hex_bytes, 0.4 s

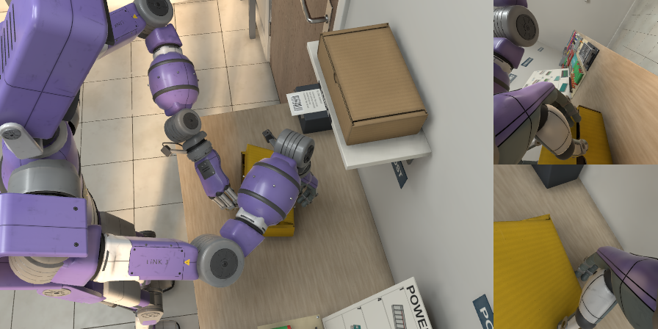R 79 1129 519, -41 84 -36, 76 53 38, 74, tips 15 3 125, 21 91 126, 4 94 126, -13 94 122. L -57 1130 523, 53 85 -8, -20 21 96, 30, tips 15 -25 124, 21 -69 125, 4 -69 125, -12 -68 121. Base. Camera 1214, -1 88 48, 100 2 0

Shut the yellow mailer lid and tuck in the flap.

8137FA84F6598068363257FC7EF8007FC81C7FE80080080080080080087382A851800800800B0D8008008008008008008008008008017F3801800800800
